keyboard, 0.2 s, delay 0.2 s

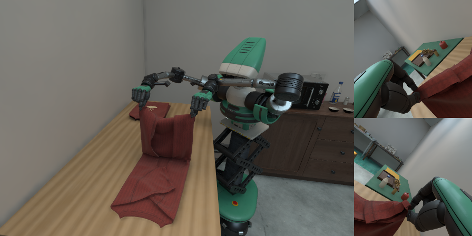R -156 345 840, -11 81 -57, -16 -58 -80, 0, tips 15 40 123, 16 55 124, 7 45 62, -10 43 56, -22 42 51. L 91 350 792, -24 88 -40, 45 47 76, 0, tips 16 -40 123, 16 -55 124, 7 -45 63, -10 -43 56, -22 -42 51. Base. Camera 1434, 2 42 91, 100 -4 0

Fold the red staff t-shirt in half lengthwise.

R> w22 e1 L> w19 e1 B 12 8 0.8
